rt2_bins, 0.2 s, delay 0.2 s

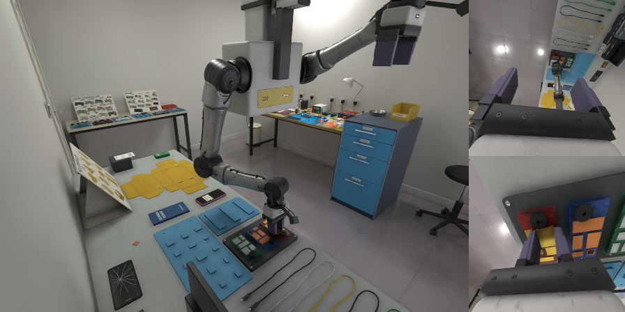R 288 -178 839, 8 -3 -100, 2 -100 3, 27. L 508 -52 1435, 0 0 -100, 0 -100 0, 94. Base. Camera 752 -704 1449, -74 54 -40, 59 80 -2

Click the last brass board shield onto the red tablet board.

0 128 128 128 128 128 128 141 128 128 128 128 128 128 0 128 128 128
